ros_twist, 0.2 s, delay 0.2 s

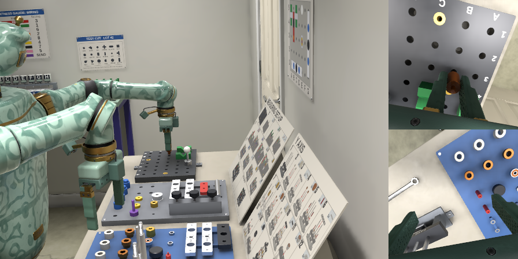R 447 -239 167, -1 0 -100, 17 99 0, 110. L 413 596 42, -1 0 -100, -11 99 0, 19. Base. Camera 785 -1147 599, -15 95 -27, 99 14 -6

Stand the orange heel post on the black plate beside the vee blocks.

right_twist: {linear: {x: 0.000, y: 0.000, z: 0.000}, angular: {x: 0.00, y: 0.00, z: 0.00}}
right_gripper: {position: 0.110}
left_twist: {linear: {x: -0.003, y: -0.003, z: -0.019}, angular: {x: 0.00, y: 0.00, z: 0.00}}
left_gripper: {position: 0.000}
cmd_vel: {linear: {x: 0.000, y: 0.000}, angular: {z: 0.00}}
